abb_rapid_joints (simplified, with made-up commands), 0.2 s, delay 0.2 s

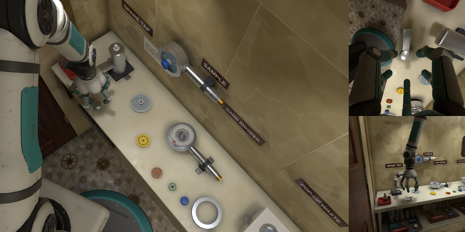R joints -22 51 108 0 21 81, 506 177 100, 0 0 -100, 51 -86 0, 76, tips 0 -46 146, 44 -14 147, 27 37 147, -27 38 147, -44 -14 146. Torso joints 855. Camera 140 -204 1073, 39 8 -92, 41 -91 10
MoveAbsJ [-21.6,50.6,108.5,-0.3,20.8,80.9], v10, fine, tool0;
g_MoveTo 76.3;
Set_thumb [0.0,-45.7,146.4];
Set_index [44.0,-14.1,146.7];
Set_middle [27.2,37.4,146.7];
Set_ring [-27.0,37.7,146.8];
Set_little [-43.8,-14.1,146.3];
Set_torso [855.3];

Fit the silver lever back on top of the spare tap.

MoveAbsJ [-21.8,55.9,106.6,-0.4,17.5,82.7], v150, fine, tool0;
g_MoveTo 76.2;
Set_thumb [0.0,-45.4,146.5];
Set_index [43.9,-14.0,146.8];
Set_middle [27.2,37.5,146.8];
Set_ring [-26.9,37.7,146.9];
Set_little [-44.5,-14.9,146.6];
